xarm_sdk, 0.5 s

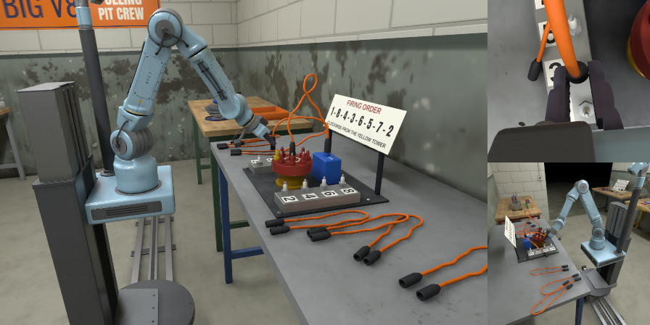R 552 -68 974, 70 -1 -71, 0 -100 1, 18. Base. Camera 195 -1173 1297, 21 92 -33, 97 -23 -3
arm.set_servo_cartesian([551.8, -68.2, 974.5, 178.9, -44.8, 0.8])
arm.set_gripper_position(207)
base.move(0.0, 0.0, 0.0)

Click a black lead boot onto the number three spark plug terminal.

arm.set_servo_cartesian([561.0, -67.9, 959.1, 178.9, -44.9, 0.9])
arm.set_gripper_position(5)
base.move(0.0, -0.1, 0.0)
